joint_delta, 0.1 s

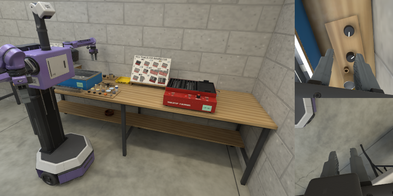R joints 126 101 84 119 -7 -163 40, 335 -459 315, 0 0 -100, 82 -58 0, 24. L joints 82 141 96 69 -47 -114 -57, -56 776 223, 1 0 -100, 38 92 0, 38. Torso joints 694. Base. Camera 1067 -988 682, -21 87 -43, 97 26 4

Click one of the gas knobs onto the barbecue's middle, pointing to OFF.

R502500497500497502498500 L528490464431464530492500 B500500500
